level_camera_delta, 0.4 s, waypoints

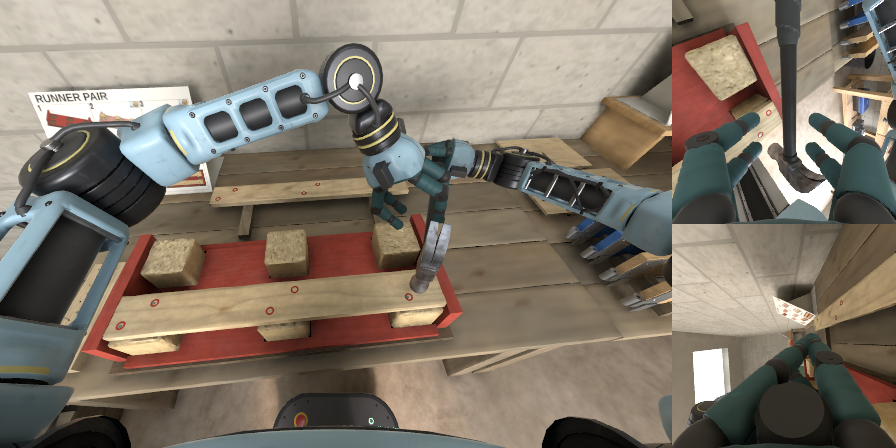R 168 331 482, -95 3 32, 0 100 -8, 0, tips 19 22 128, 19 31 141, -19 6 138, -19 -10 140. L 133 293 268, 54 82 -19, 77 -57 -28, 50, tips 18 33 131, 19 -33 131, -19 -33 131, -19 33 131. Base. Head 0 50. Camera 515, 0 77 63, 100 0 0

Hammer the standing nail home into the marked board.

R502499502497502500500t500532464i500442481m500492498r500500500 L504507499500500500501t500501500i500499500m500500500r500500500 B500500500 E500500
